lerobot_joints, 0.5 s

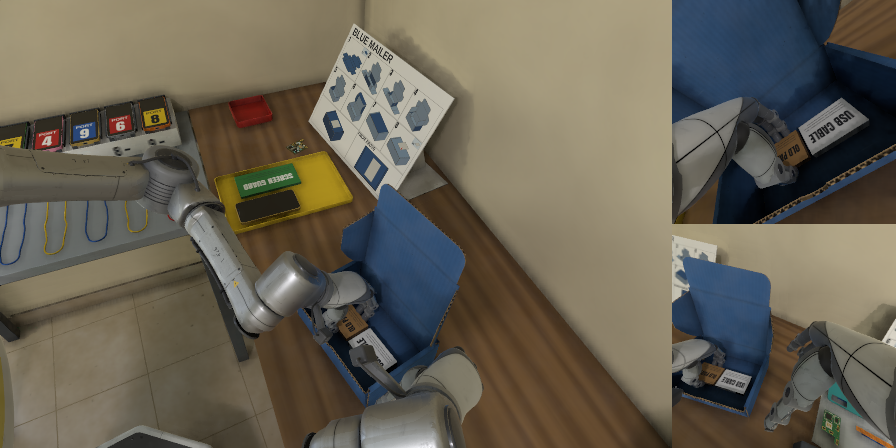R joints 40 73 -48 128 50 -54 79, 601 -231 188, -1 42 -91, 100 0 -2, 74, tips 9 -10 133, 16 112 134, 7 47 80, -11 44 71. L joints 56 23 -77 100 20 -89 91, 620 -24 23, 0 4 -100, -100 -6 -1, 47, tips 13 -19 134, 26 -82 136, 7 -82 135, -11 -47 60. Torso joints 712. Base. Camera 372 -407 795, 34 59 -74, 86 -50 -1
{"right_j1.pos": 40.0, "right_j2.pos": 72.5, "right_j3.pos": -47.6, "right_j4.pos": 128.4, "right_j5.pos": 50.3, "right_j6.pos": -53.9, "right_j7.pos": 78.5, "right_grip.pos": 71, "right_thumb_x.pos": 8.7, "right_thumb_y.pos": -10.2, "right_thumb_z.pos": 133.0, "right_index_x.pos": 16.0, "right_index_y.pos": 112.3, "right_index_z.pos": 134.0, "right_middle_x.pos": 6.6, "right_middle_y.pos": 46.9, "right_middle_z.pos": 80.3, "right_ring_x.pos": -10.7, "right_ring_y.pos": 43.6, "right_ring_z.pos": 71.1, "left_j1.pos": 55.6, "left_j2.pos": 22.6, "left_j3.pos": -77.1, "left_j4.pos": 99.9, "left_j5.pos": 20.3, "left_j6.pos": -88.8, "left_j7.pos": 91.4, "left_grip.pos": 45, "left_thumb_x.pos": 13.3, "left_thumb_y.pos": -18.6, "left_thumb_z.pos": 133.9, "left_index_x.pos": 26.1, "left_index_y.pos": -81.6, "left_index_z.pos": 135.5, "left_middle_x.pos": 7.1, "left_middle_y.pos": -81.9, "left_middle_z.pos": 135.2, "left_ring_x.pos": -10.8, "left_ring_y.pos": -46.8, "left_ring_z.pos": 60.3, "t1.pos": 712.2, "forward.pos": 0.0, "left.pos": 0.0, "turn_left.pos": 0.0}

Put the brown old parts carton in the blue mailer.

{"right_j1.pos": 40.0, "right_j2.pos": 72.5, "right_j3.pos": -47.6, "right_j4.pos": 128.4, "right_j5.pos": 50.3, "right_j6.pos": -53.9, "right_j7.pos": 78.5, "right_grip.pos": 71, "right_thumb_x.pos": 9.0, "right_thumb_y.pos": -10.3, "right_thumb_z.pos": 133.2, "right_index_x.pos": 16.3, "right_index_y.pos": 111.7, "right_index_z.pos": 134.3, "right_middle_x.pos": 6.6, "right_middle_y.pos": 46.9, "right_middle_z.pos": 80.1, "right_ring_x.pos": -10.7, "right_ring_y.pos": 43.6, "right_ring_z.pos": 70.5, "left_j1.pos": 55.3, "left_j2.pos": 22.7, "left_j3.pos": -77.2, "left_j4.pos": 99.7, "left_j5.pos": 19.9, "left_j6.pos": -88.3, "left_j7.pos": 91.5, "left_grip.pos": 31, "left_thumb_x.pos": 11.4, "left_thumb_y.pos": -36.6, "left_thumb_z.pos": 130.8, "left_index_x.pos": 24.4, "left_index_y.pos": -73.2, "left_index_z.pos": 134.2, "left_middle_x.pos": 7.0, "left_middle_y.pos": -73.2, "left_middle_z.pos": 133.1, "left_ring_x.pos": -10.8, "left_ring_y.pos": -46.8, "left_ring_z.pos": 60.3, "t1.pos": 712.2, "forward.pos": 0.0, "left.pos": 0.0, "turn_left.pos": 0.0}
